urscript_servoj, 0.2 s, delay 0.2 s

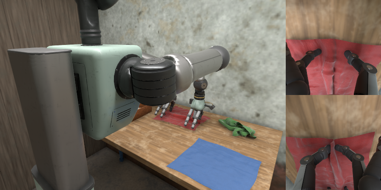R joints 97 10 -123 61 -64 20 -33, 654 -123 17, 2 1 -100, -100 5 -2, 4, tips 0 -12 144, 23 101 130, 0 10 145, -23 102 130. L joints 96 0 -128 51 -66 24 -38, 664 95 19, 3 9 -100, 100 -5 2, 56, tips 0 36 145, 23 -103 129, 0 -37 146, -23 -103 129. Torso joints 726. Base. Camera -295 -513 520, 72 62 -32, 65 -76 -2
servoj([1.6862, 0.1763, -2.1413, 1.0627, -1.1121, 0.3458, -0.5823]) # right
rq_move(246) # right
set_thumb([0.000, -0.012, 0.144]) # right
set_index([0.023, 0.101, 0.130]) # right
set_middle([0.000, 0.010, 0.145]) # right
set_ring([-0.023, 0.102, 0.130]) # right
servoj([1.6826, -0.0074, -2.2390, 0.8982, -1.1484, 0.4170, -0.6558]) # left
rq_move(143) # left
set_thumb([0.000, 0.036, 0.145]) # left
set_index([0.023, -0.103, 0.129]) # left
set_middle([0.000, -0.037, 0.146]) # left
set_ring([-0.023, -0.103, 0.129]) # left
set_torso([0.726])
set_base([0.000, 0.000, 0.0000])

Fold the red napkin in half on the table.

servoj([1.6829, 0.1744, -2.1431, 1.0583, -1.1106, 0.3472, -0.5840]) # right
rq_move(238) # right
set_thumb([0.000, -0.013, 0.144]) # right
set_middle([0.000, 0.012, 0.146]) # right
servoj([1.6793, -0.0029, -2.2366, 0.9080, -1.1417, 0.4034, -0.6489]) # left
rq_move(215) # left
set_thumb([0.000, 0.027, 0.143]) # left
set_index([0.023, -0.099, 0.132]) # left
set_middle([0.000, -0.022, 0.143]) # left
set_ring([-0.023, -0.099, 0.132]) # left
set_base([0.000, 0.000, -0.0001])
